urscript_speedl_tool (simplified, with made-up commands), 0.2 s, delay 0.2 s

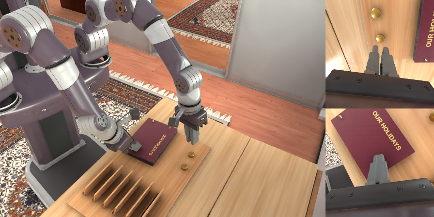R -82 694 619, 45 82 34, 61 0 -80, 0. L 105 662 626, 13 99 -8, -67 14 73, 10. Base. Camera 741, 1 65 76, 100 -1 0

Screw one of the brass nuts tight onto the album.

right: speedl(in_tool([0.000, 0.000, 0.000, 0.00, 0.00, 0.00]), a=5)
right: rq_move(254)
left: speedl(in_tool([0.004, 0.000, 0.015, -0.08, -0.01, -0.42]), a=5)
left: rq_move(177)
set_base([0.000, 0.000, 0.00])
